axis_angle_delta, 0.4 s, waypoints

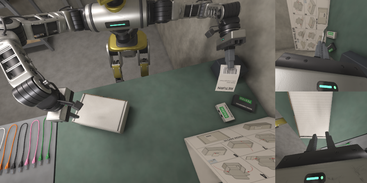R 519 -173 165, 0 0 -100, 100 1 0, 28. L 359 470 194, 87 4 -50, -50 6 -86, 0. Base. Camera 653 117 641, -40 -6 -91, 2 100 -8

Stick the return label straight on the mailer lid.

right position: 0.0 0.0 0.0
left position: 0.0 0.0 0.0; gripper: 0.0
base: 0.0 0.0 -10.8
